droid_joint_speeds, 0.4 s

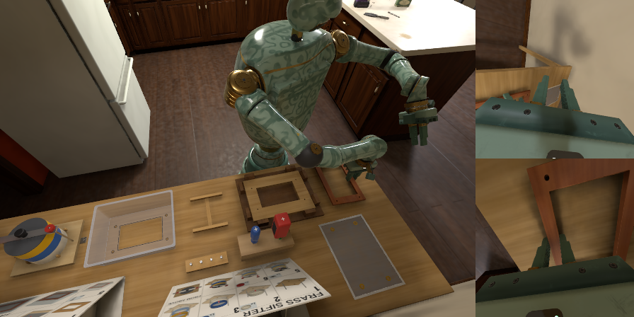R joints 73 -7 -96 67 -139 94 75, 432 91 13, 0 0 -100, -45 -89 0, 20. L joints 55 64 -50 123 74 -72 -38, 524 254 217, 65 -27 -71, 66 -28 70, 24. Torso joints 357. Base. Camera 582 -626 854, -51 35 -78, 60 80 -2

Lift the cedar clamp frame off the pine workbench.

[0.21, 0.06, 0.06, 0.22, 0.08, 0.19, 0.03, 1.00, 0.00, 0.00, 0.00, 0.00, 0.00, 0.00, 0.00, 0.78, 0.000, 0.000, 0.000, 0.000]
